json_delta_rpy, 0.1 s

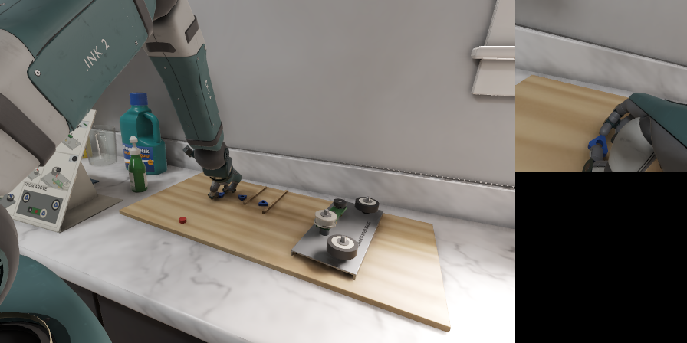R 629 297 11, 5 44 -89, 99 -10 0, 9, tips 18 29 107, 18 63 108, 6 44 68. Base. Camera 83 -232 362, 76 55 -34, 59 -80 3

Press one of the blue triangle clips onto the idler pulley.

{"arm": {"position": {"x": 0.0, "y": -0.5, "z": 7.0}, "grip": 0.07}}
